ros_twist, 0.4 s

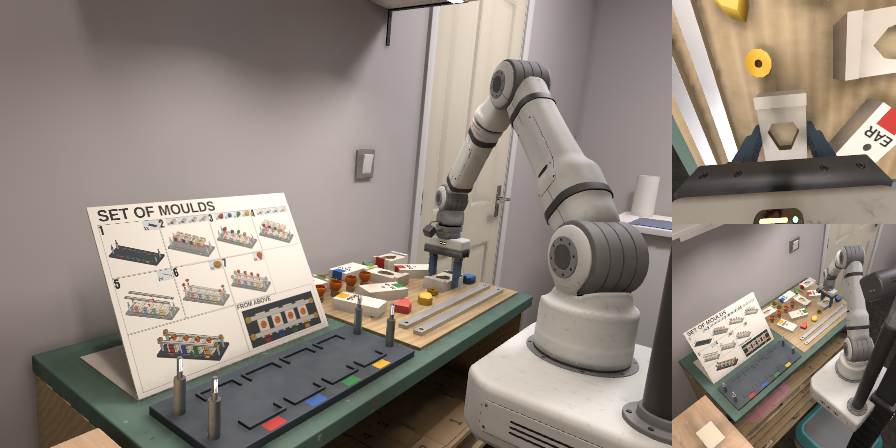R 491 -336 906, 0 0 -100, 100 -2 0, 58. Base. Camera -123 848 1286, 64 -75 -18, -75 -66 6

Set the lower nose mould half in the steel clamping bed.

twist: {linear: {x: -0.013, y: 0.095, z: 0.143}, angular: {x: 0.00, y: 0.00, z: -0.22}}
gripper: {position: 0.052}
cmd_vel: {linear: {x: 0.000, y: 0.000}, angular: {z: 0.000}}
